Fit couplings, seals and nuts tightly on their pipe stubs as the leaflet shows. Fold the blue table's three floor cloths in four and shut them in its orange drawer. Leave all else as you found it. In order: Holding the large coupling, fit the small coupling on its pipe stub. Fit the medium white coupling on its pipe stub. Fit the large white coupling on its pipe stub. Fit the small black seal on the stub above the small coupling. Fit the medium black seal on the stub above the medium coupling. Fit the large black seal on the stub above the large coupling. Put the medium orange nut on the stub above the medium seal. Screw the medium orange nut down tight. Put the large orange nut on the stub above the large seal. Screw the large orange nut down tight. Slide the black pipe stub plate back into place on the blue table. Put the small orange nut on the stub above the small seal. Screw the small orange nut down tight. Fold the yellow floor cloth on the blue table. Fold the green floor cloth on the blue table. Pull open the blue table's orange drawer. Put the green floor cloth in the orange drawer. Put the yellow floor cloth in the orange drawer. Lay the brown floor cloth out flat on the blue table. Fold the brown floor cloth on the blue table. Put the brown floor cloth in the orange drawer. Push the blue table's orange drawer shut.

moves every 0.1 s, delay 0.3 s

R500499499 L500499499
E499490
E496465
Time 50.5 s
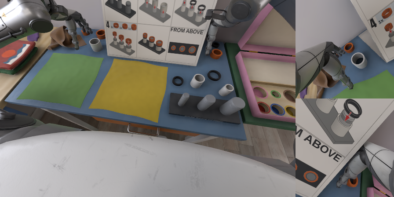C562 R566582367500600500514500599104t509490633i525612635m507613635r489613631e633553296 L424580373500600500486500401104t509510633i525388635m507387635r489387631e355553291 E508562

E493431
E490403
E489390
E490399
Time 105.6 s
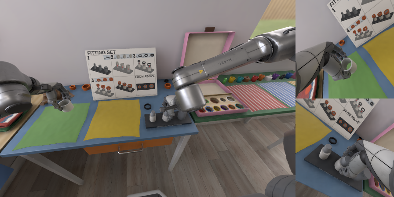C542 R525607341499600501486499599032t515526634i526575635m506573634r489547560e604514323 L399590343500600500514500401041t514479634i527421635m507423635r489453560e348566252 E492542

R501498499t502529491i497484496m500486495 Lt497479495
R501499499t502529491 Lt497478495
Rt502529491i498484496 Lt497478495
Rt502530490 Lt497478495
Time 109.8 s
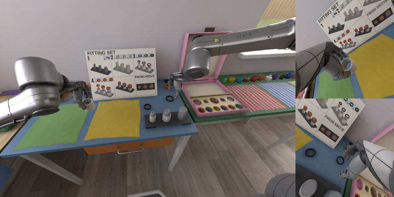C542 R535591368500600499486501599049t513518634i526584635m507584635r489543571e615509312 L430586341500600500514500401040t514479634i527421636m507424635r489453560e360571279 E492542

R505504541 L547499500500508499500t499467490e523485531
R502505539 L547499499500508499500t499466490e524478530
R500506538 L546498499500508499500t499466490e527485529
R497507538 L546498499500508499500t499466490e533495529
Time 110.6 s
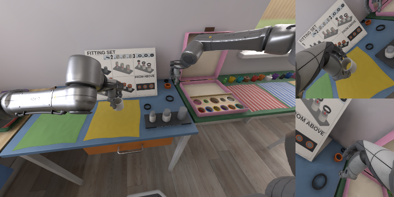C542 R541595402500600499486501599049t513518634i526584635m507584635r489543571e607518322 L466585341500600500495500400040t514478634i526421636m507424635r489453560e380560304 E492542

R495508534 L546499499501508499500t499466490
R496505521 L546499499501508499500t499466490
L546499499501509499500t499467490
L546498499500509499500t499467490
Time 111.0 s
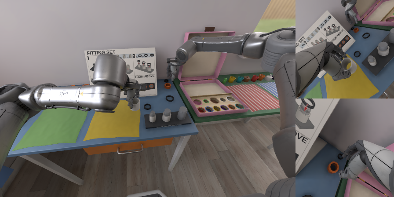C542 R539599419500600499486501599049t513518634i526584635m507584635r489543571e598526330 L485585341500600499484499401040t514479634i526421636m507424635r489453560e396560315 E492542

L545499499500508500500t499467490
L545500499501508499500t499467490
L544500500501507499500t499467490e535496508
Re496500502 L538499500t499467490
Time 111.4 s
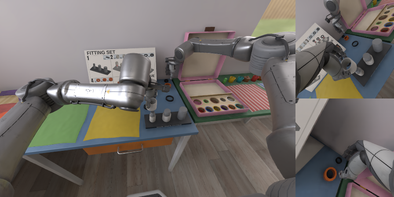C542 R539600425499600500486500599049t513518634i526584635m507584635r489543571e595529332 L505585341500600500472500404040t514479634i526421636m507424635r489453560e412559322 E492542

L531499500500502499500t499467490m500514495
L528500500t499467490
L527501501t499467490
L528500502t499467490
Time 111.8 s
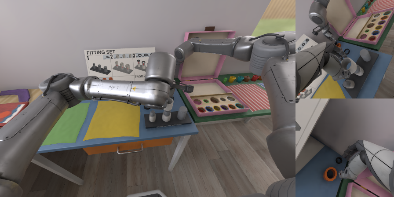C542 R539600425500600500486500599049t513518634i526584635m507584635r489543571e594528332 L523585342499600500463500407040t514479634i526421636m507424635r489453560e428557325 E492542

L528500501t499467490e523490501
L525502500t499467490e520483501
L519503500t499467490e514488500
L511506500t499467490
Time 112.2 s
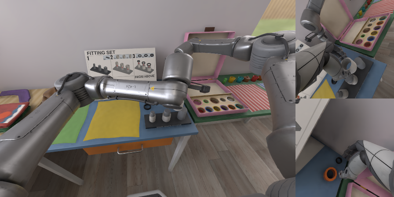C542 R538600425500600500486500599049t513518634i526584635m507584635r489543571e594528332 L535586342500600499462499407040t514479634i527421636m507424635r489453560e439556326 E492542

L503507500t499467490
L499505499t498475494i497516496m500510497
L499501499t497476494m500509497
Lt498476494
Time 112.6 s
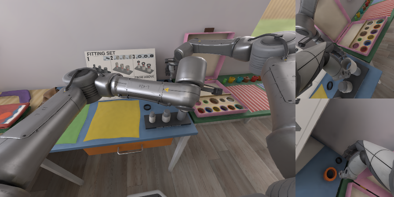C542 R538601425499600500486500599049t513518634i526584635m507584635r489543571e594529333 L544589343500600500462500407040t514479634i527421636m507424635r489453560e446553326 E492542

Lt498475494
Lt498473493m500510497
Lt498471492i498517496m500511496
Lt499470492i498518496m500512496
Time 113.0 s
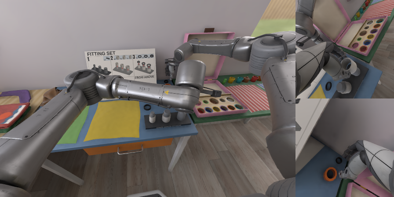C542 R538602425499600500486500599049t513518634i526584635m507584635r489543571e594529333 L544590343500600500462500407041t514479634i526421635m507424635r489453560e446554326 E492542

Lt499470492
R498498498 L498499499t499470492i497518496
Lt499470492
R498498499 Lt499470492m499511497
Lt499470492i497517496
Lt499471493
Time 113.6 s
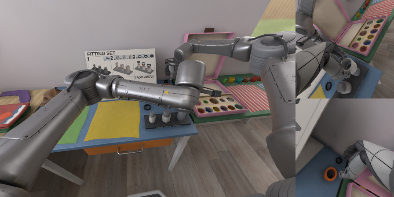C542 R538602425499600500486500599049t513518634i526584635m507584635r489543571e594529333 L544590343500600500462500407041t514479634i526421636m508424635r489453560e446554326 E492542

Lt499471493
L498499499501500500500t499471492
L497500500t498472492
L497501500t498472493i498517496
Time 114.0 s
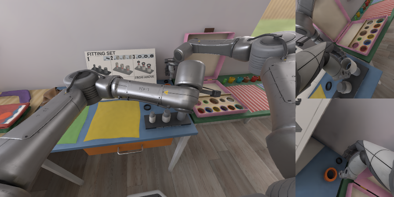C542 R538601425499600500486500599049t513518634i526584635m507584635r489543571e594529333 L544590343500600500462500407041t514479634i526421636m507424635r489453560e446554326 E492542

L498502500t498472493
L498502499t498472493
L498503499t498472493
L499503499t498472493
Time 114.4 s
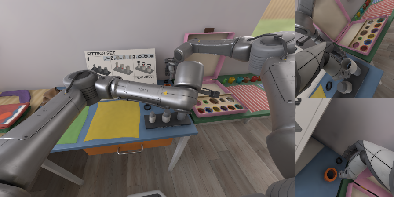C542 R538601425499600500486500599049t513518634i526584635m507584635r489543571e594529333 L543591343500600501462501407041t514479634i526421636m507424635r489453560e445554326 E492542

L499504499t498472493
L499505499t498472493
L499506499t498472493m500510497
L500508499t498472493
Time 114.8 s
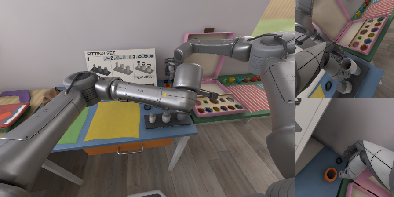C542 R538601425499600500486500599049t513518634i526584635m507584635r489543571e594529333 L543593344500600501462501407041t514479634i526421636m507424635r489453560e445555326 E492542

L500511499t498472493
L499512498t498472493
L499511498t498472493i498516496
L499511499t498472493
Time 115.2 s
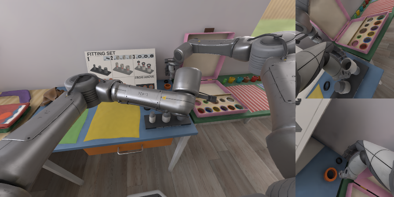C542 R538601425499600500486500599049t513518634i526584635m507584635r489543571e594529333 L543596344500600500462501407041t514479634i526421636m507424635r489453560e444557326 E492542

L499512499t498473493
L499512499t498472493
L500511499t498472493
L499511499t498472493
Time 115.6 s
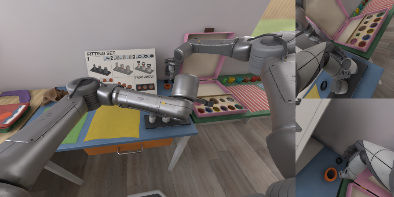C542 R538601425499600500486500599049t513518634i526584635m507584635r489543571e594529333 L543601344500600500462500407041t514479634i526421636m507424635r489453560e444561325 E492542

L499509499t498472493
L499506499t498472493
L500504499t498472493
L500503499t498472493
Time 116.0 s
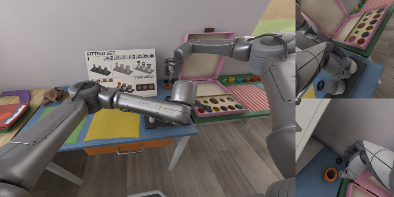C542 R538601425499600500486500599049t513518634i526584635m507584635r489543571e594529333 L543607343500600500462500407041t514479634i526421636m507424635r489453560e444564325 E492542

L499502498t498472493
L499504498t499468491i497518496m500512496
L499505499t499465489i497520495m500514495
L499506499t500461487i497522494m499516494e499501500
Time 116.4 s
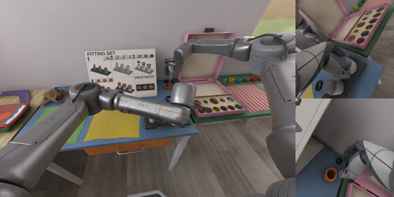C542 R538601425499600500486500599049t513518634i526584635m507584635r489543571e594529333 L543608344500600501462501407041t514479634i526421635m507424635r489453560e444566325 E492542

R499499499 L499507499t500460487i497523494
L499507499t500460486
L499507499t500461487
Lt500461487
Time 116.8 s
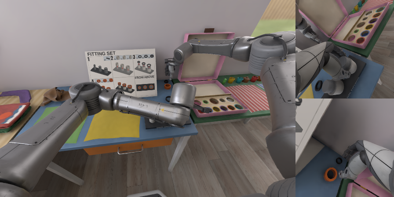C542 R538601425500600500486500599049t513518634i526584635m507584635r489543571e594529333 L543608344501600501462501407040t514479634i526421635m507424635r489453560e444566325 E492542

L499507499500499500500t500462488i497522494m500515495
Lt504463488i498521495m500516494
Lt504464489i498520495
Lt503465489
L499506499t503465490m499515495
L499504498t503465490i497519496
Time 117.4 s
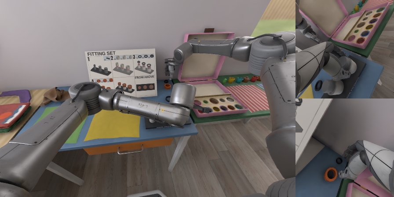C542 R538601425500600500486500599049t513518634i526584635m507584635r489543571e594529333 L543608344501600501463501407040t514479634i526421635m507425635r489453560e444566325 E492542

L499502498t503465490
L499500499t503467491i497518496m500514495
L499500499t501484497i499509498m500507498
Lt500500499i501500500m500501500
L499500498t500501500i500499500m500499500
hold
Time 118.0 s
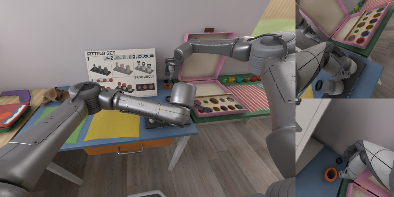C542 R538601425499600500486500599049t513518634i526584635m507584635r489543571e594529333 L543608344501600501463501407040t514479634i526421636m507424635r489453560e444565325 E492542

Li500499500m500499500
Lt500501500i500499500m500499500
Lt499504500i500495500m500494500r500501501
Lt499507500i499492500m500489500r500502505
Lt499505500r500501505
Lt500502500r500501506
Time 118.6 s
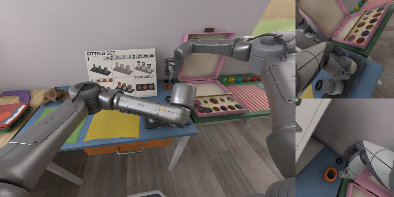C542 R538601425499600500486500599049t513518634i526584635m507584635r489543571e594529333 L543608343501600501463501407045t513482634i527419636m507422635r489453560e444565325 E492542

Lr500501506
hold
Lr500501503
hold
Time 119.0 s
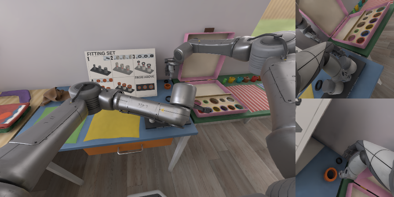C542 R538601425499600500486500599049t513518634i526584635m507584635r489543571e594529333 L543608343501600501463501407060t512488634i526411636m507411635r489455566e444565325 E492542

L499490499
L499476499
L499466499
L499464499
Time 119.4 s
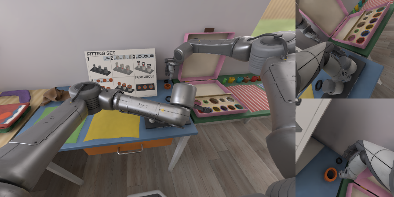C542 R538601425499600500486500599049t513518634i526584635m507584635r489543571e594529333 L543608343501600501463501407060t512488634i526411636m507411635r489456571e444565325 E492542

L490469499e492481502
L476478499e479485502
L461487500
L452493500
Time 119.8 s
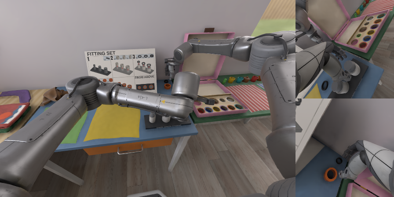C542 R538601425499600500486500599049t513518634i526584635m507584635r489543571e594529333 L543597343501600501463501407060t512488634i526411636m507411635r489456571e444559326 E492542

L447495500
L446497499
L446498499
L446498499
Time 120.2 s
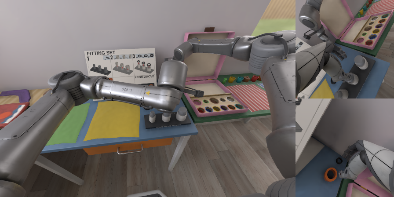C542 R538601425499600500486500599049t513518634i526584635m507584635r489543571e594528333 L529590344501600501463502407060t512488634i526411636m507411635r489456571e431555326 E492542

L446498500e448500481
L446497500e446498477
L446497499e448497474
L446497499
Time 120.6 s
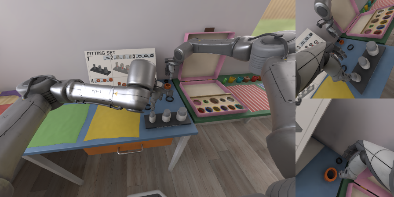C542 R538601425499600500486500599049t513518634i526584635m507584635r489543571e594528333 L507589344501600501463502407060t512488634i526411636m507411635r489456571e409557321 E492542

L446497500
L446497501m500499500
L447498502t499503500i500496500m500496500
L447499503
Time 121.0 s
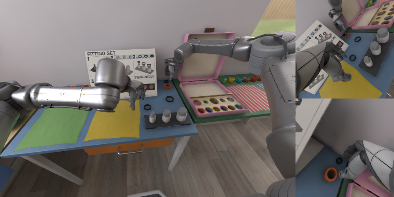C542 R538601425500600500486500599049t513518634i526584635m507584635r489543571e594529333 L485588344501600501463502407060t512488634i526411636m507411635r489456571e387557310 E492542

L448499506
L448499509
L449500512e474488464
L450501513
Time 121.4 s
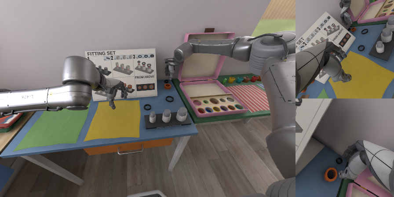C542 R538601425500600500486500599049t513518634i526584635m507584635r489543571e594529333 L463588345501600501463501407066t512490634i526408636m507408635r489456571e369555294 E492542

L450501515
L450501516500500501500
L449501516
L450501516
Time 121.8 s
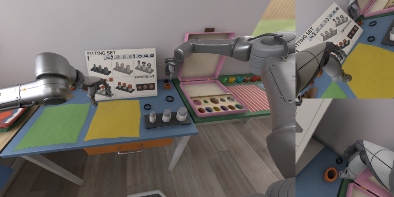C542 R538601425500600500486500599049t513518634i526584635m507584635r489543571e594528333 L441588350501600501463501407067t512490634i526407636m507407635r489456571e357550278 E492542

L450501516
L450501516
L450501516
L451501516
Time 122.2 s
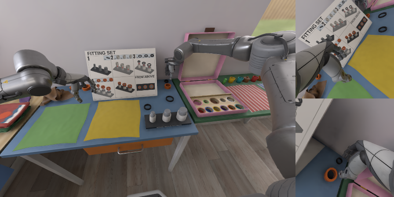C542 R538601425500600500486500599049t513518634i526584635m507584635r489543571e594528333 L420588357500600500462500407067t512490634i526407636m507407635r489456571e351547267 E492542

L463500511
L483499505
L497499500
hold
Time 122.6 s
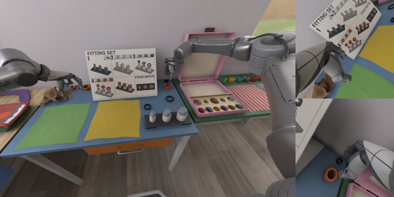C542 R538601425500600500486500599049t513518634i526584635m507584635r489543571e594528333 L399589364500600500462500407067t512490634i526407636m507407635r489456571e350545261 E492542

hold
L501499499499500500500
Ri500501500
Rt501506501i501512500m500506502r500500502 L501499499500500500500
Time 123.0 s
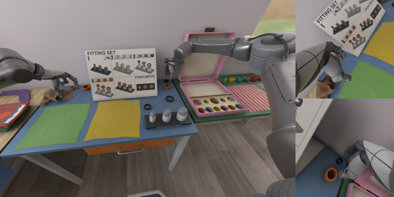C542 R538601425500600500486500599049t513518634i526584635m507584635r489543571e594528333 L394589366500600501462501407067t512490634i526407636m507407635r489456571e349545261 E492542

Rt506537498i502535494m500528503r499500520
Rt512563486i502553483m499554495r496532553
Rt515574468i502553472m498565478r493588547
Rt512553466i501533477m498548474r493607509
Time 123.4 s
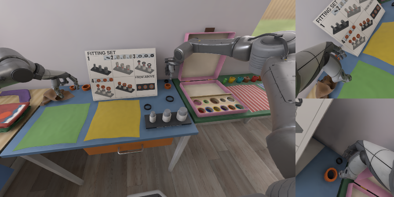C542 R538601425500600500486500599051t513519634i526587636m507585636r489543572e594528333 L394590365500600500462500407067t512490634i526407636m507407635r489456571e349545261 E492542

Rt506524480i501521482m499532477r496572482
Ri500513489m498527480
Rt499497501i497497502m498510493r500504497
R500495508502500500500t497484502i493467518m497466506r501480508
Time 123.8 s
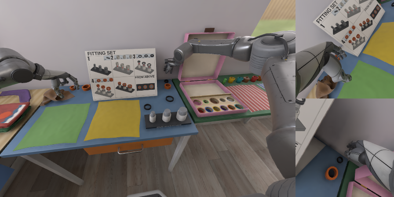C542 R538601424500600499486501599024t528597609i528637621m506638632r482626627e595529333 L394589366500600500462500407067t512490634i526407636m507407635r489456571e349545262 E492542

Rt495466495i490436521m499420486r505428500
Rt493452485i494422510m501416457r506412467
Ri498448500m502450447r505436446
Rt499483487i501471496
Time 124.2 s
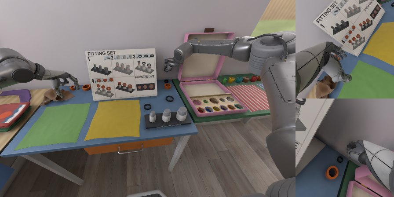C542 R538601425500600499486501599017t529599603i525631625m505633633r482634623e594529334 L394590366500600500462500407067t512490634i526407636m507407635r489456571e349545262 E492542

L501498499
Rt500498499i500495498m500499497r501499493
R500501501502500500500t500498499i500498499m500500498r500500495
R500507508508500501500t500498498i500499500
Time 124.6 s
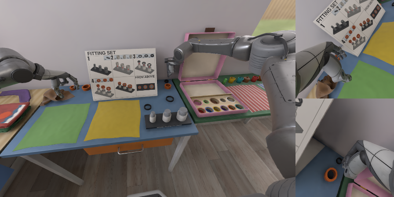C542 R538600425500600500486500599000t523551590i518557636m507548584r489544579e594528333 L394589365500600500462500407067t512490634i526407636m507407635r489456571e349545261 E492542

R500513514513500502500
R500517516516500503500i500499500
R499517515516500503500
R499514510511500502500
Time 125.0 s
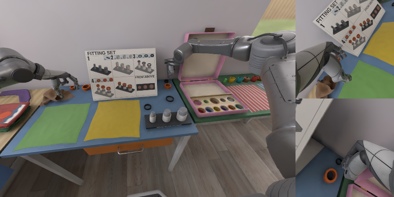C542 R538602426500600504486496599000t523548588i518553635m507547580r489543572e594529333 L395589366500600500462500407067t512490634i526407636m507407635r489456571e350545261 E492542

R499511504506500501500
R500510501
R500509500
R501509499
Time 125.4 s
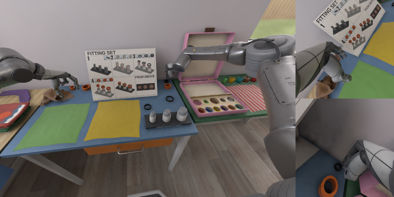C542 R538608434496597523486476596000t523548587i519552635m507547580r489543572e593532334 L395589366500600500462500407067t512490634i526407636m507407635r489456571e349545261 E492542

R501509499
R501510499
R501508499
R500504498
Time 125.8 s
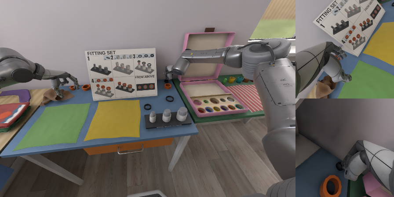C542 R537613434496597525486474596000t523548587i519552635m507547580r489543572e592534335 L395589366500600500462500407067t512490634i526407636m507407635r489456571e349545261 E492542

hold
R500499499
hold
hold
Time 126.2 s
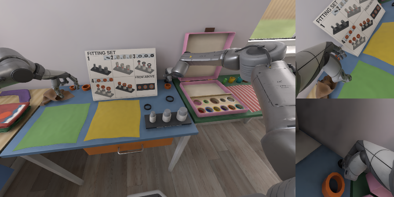C542 R538616434496597525487474596000t523548587i519552635m507547580r489543572e592536335 L395589366500600500462500407067t512490634i526407636m507407635r489456571e349545261 E492542

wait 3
R502500498
hold
hold
R500499498
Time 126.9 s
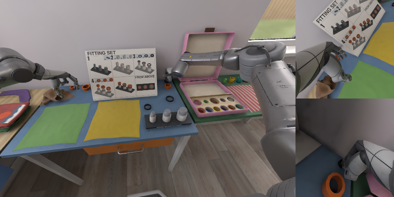C542 R537616434496597526487474596000t523548587i519552635m507547580r489543572e592536335 L395589366500600500462500407067t512490634i526407636m507407635r489456571e349545261 E492542

R496499496
R492499494
R490499493
R490499493e492497503
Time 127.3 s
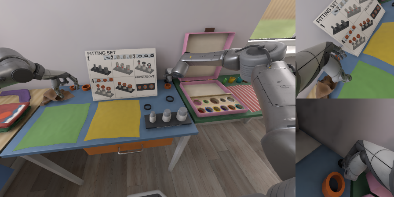C542 R538617434496597525487474596000t523548587i519552635m507547580r489543572e592536335 L395589366500600500462500407067t512490634i526407636m507407635r489456571e349545261 E492542

R490499493
R490499492
R491500492
R491499493
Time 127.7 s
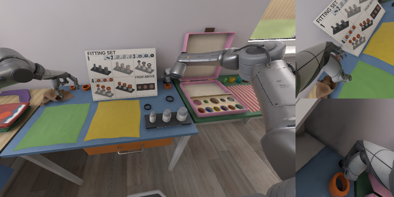C542 R534617432496597526487474596000t523548587i519552635m507547580r489543572e591535336 L395590366500600500462500407067t512490634i526407636m507407635r489456571e349545261 E492542

R491499492
R492499491
R492499489
R493499488
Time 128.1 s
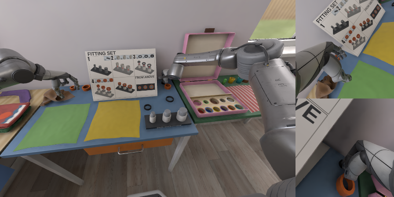C542 R530617429496597526487474596000t523548587i519552635m507547580r489543572e589534336 L395590366500600500462500407067t512490634i526407636m507407635r489456571e349545261 E492542

R493499486
R494499486
R495500485
R497500484
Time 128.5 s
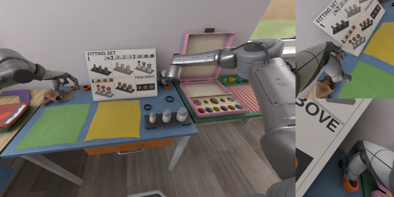C542 R526617426496597526487474596000t523548587i519552635m507547580r489543572e589534336 L395590366500600500462500407067t512490634i526407636m507407635r489456571e350545261 E492542

R499499483
R501499482
R502499482
R503499482
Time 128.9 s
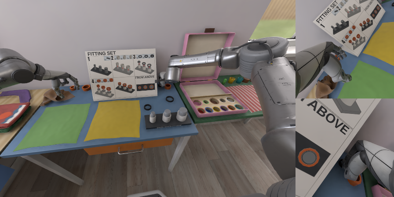C542 R524617420496597526487474596000t523548587i519552635m507547580r489543572e590533335 L395590366500600500462500407067t512490634i526407636m507407635r489456571e350545261 E492542

R504499481
R504500481
R504500482
R504500482
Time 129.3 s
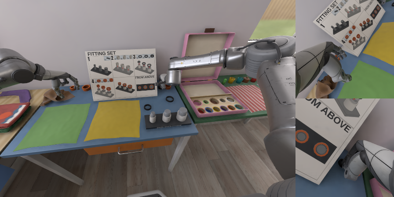C542 R524617413496597526487474596000t523548587i519552635m507547580r489543572e594532334 L395590366500600500462500407067t512490634i526407636m507407635r489456571e350545261 E492542

R504499482
R503500482
R502500488
hold
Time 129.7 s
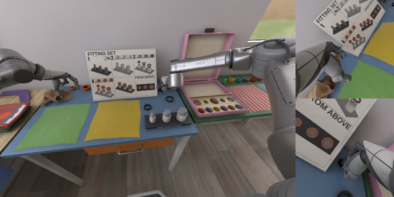C542 R526617405496597526487474596000t523548587i519552635m507547580r489543572e598531332 L395590366500600500462500407067t512490634i526407636m507407635r489456571e350545261 E492542

R501499499
hold
hold
hold
